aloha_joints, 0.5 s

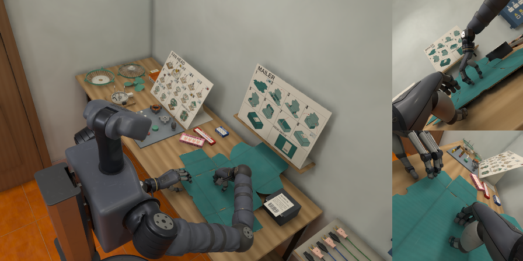R joints 61 19 -71 72 85 -60 -42, 559 11 17, 0 -1 -100, 10 100 -1, 34, tips 15 22 124, 21 70 125, 4 72 125, -12 72 122, -28 74 109. L joints 22 45 -86 127 -61 -73 95, 409 90 38, 72 -13 -68, -67 13 -73, 47, tips 15 -16 124, 21 -78 125, 4 -78 125, -13 -78 121, -27 -80 110. Torso joints 675. Base. Camera -190 -647 1211, 49 57 -66, 81 -58 9
[0.390, 0.793, -1.510, 2.212, -1.061, -1.279, 1.660, 0.49, 0.015, -0.016, 0.124, 0.021, -0.078, 0.125, 0.004, -0.078, 0.125, -0.013, -0.078, 0.121, -0.027, -0.080, 0.110, 1.056, 0.330, -1.236, 1.263, 1.476, -1.054, -0.730, 0.35, 0.015, 0.022, 0.124, 0.021, 0.070, 0.125, 0.004, 0.072, 0.125, -0.012, 0.072, 0.122, -0.028, 0.074, 0.109, 0.675, 0.000, 0.000, 0.000]

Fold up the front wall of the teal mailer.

[0.431, 0.755, -1.464, 2.163, -0.975, -1.271, 1.648, 0.48, 0.015, -0.016, 0.124, 0.021, -0.078, 0.125, 0.004, -0.077, 0.124, -0.013, -0.078, 0.121, -0.027, -0.080, 0.110, 1.033, 0.313, -1.248, 1.219, 1.468, -1.037, -0.758, 0.39, 0.016, 0.024, 0.125, 0.021, 0.080, 0.127, 0.003, 0.073, 0.127, -0.012, 0.072, 0.122, -0.028, 0.074, 0.109, 0.674, 0.000, 0.000, 0.000]
